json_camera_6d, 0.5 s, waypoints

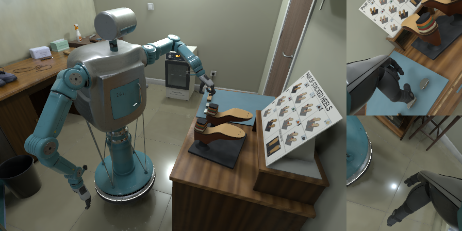R -535 485 1164, -48 60 64, 70 70 -14, 96, tips 15 -12 123, 21 106 124, 4 106 125. L 219 -131 1303, 2 84 54, -84 -28 46, 18, tips 16 -23 106, 17 -68 106, 6 -43 74. Base. Camera 1476, 1 -83 -55
{"right": {"position": [-0.535, 0.485, 1.164], "rotation": [0.532, -0.379, 0.758, 0.699, 0.702, -0.140], "gripper": 0.096, "thumb": [0.015, -0.012, 0.123], "index": [0.021, 0.106, 0.124], "middle": [0.004, 0.106, 0.125]}, "left": {"position": [0.219, -0.131, 1.303], "rotation": [-0.535, 0.464, -0.706, -0.845, -0.279, 0.457], "gripper": 0.018, "thumb": [0.016, -0.023, 0.106], "index": [0.017, -0.068, 0.106], "middle": [0.006, -0.043, 0.074]}, "base": [0.000, 0.000, 0.000]}

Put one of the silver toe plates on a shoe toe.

{"right": {"position": [-0.535, 0.485, 1.164], "rotation": [0.532, -0.379, 0.758, 0.698, 0.702, -0.139], "gripper": 0.096, "thumb": [0.015, -0.012, 0.123], "index": [0.021, 0.106, 0.124], "middle": [0.004, 0.106, 0.125]}, "left": {"position": [0.236, -0.123, 1.407], "rotation": [-0.266, 0.530, -0.805, -0.964, -0.127, 0.235], "gripper": 0.020, "thumb": [0.016, -0.022, 0.107], "index": [0.016, -0.072, 0.108], "middle": [0.006, -0.043, 0.074]}, "base": [0.000, 0.000, 0.000]}
